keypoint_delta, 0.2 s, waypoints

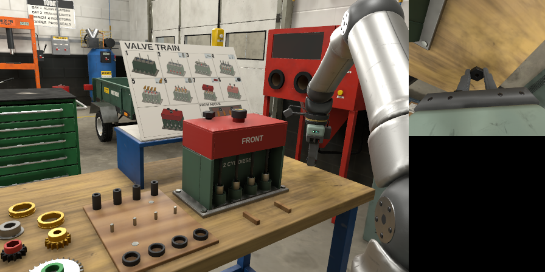R 350 311 910, 0 100 0, 31 0 95, 29. Base. Camera 366, 1 26 97, 100 -4 0

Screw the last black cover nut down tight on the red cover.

R449419490517500525481500472 B500500500
